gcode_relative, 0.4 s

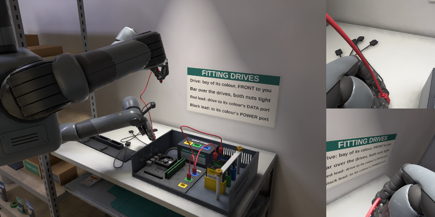R 624 170 376, 27 27 -93, 75 -66 3, 0, tips 14 40 122, 24 55 126, 6 46 121, -13 42 57. L 599 221 71, 29 -34 -89, -40 -89 21, 0, tips 16 -40 121, 24 -56 125, 6 -46 120, -13 -40 60. Base. Camera 10 -790 636, 51 79 -34, 83 -55 -3

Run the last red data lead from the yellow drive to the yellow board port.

T1 G91 G1 X34.5 Y-39.3 Z-16.3 A-0.1 B0.0 C2.6 S0.0
T2 G91 G1 X-11.9 Y-3.6 Z30.3 A2.3 B-0.9 C-1.7 S0.0
T2 M100 (thumb) 1.2 -4.5 -1.8
T2 M100 (index) 0.0 1.4 0.1
T2 M100 (middle) 0.0 2.3 -0.5
T2 M100 (ring) -0.1 -1.0 -1.7
